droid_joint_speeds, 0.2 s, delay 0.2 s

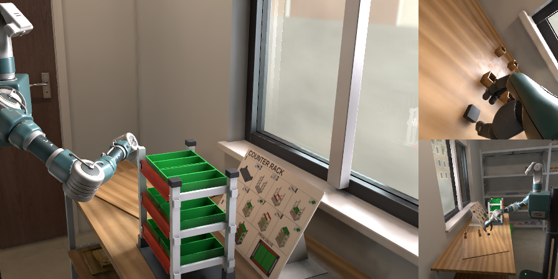R joints 53 31 -74 106 30 -68 36, 534 9 64, 10 -14 -99, 83 56 0, 39, tips 15 20 124, 24 74 126, 7 73 125, -10 41 66, -21 39 60. Torso joints 685. Base. Camera 394 -1628 776, 21 93 -30, 98 -21 2

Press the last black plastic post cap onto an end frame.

[-0.16, -0.03, -0.06, -0.16, -0.18, 0.20, 0.01, 0.60, 0.000, 0.000, 0.000, 0.000, 0.000, 0.000, 0.000, 0.000, 0.000, 0.000, 0.000, 0.000, 0.000, 0.000, 0.000, 0.000, 0.000, 0.000, 0.00]
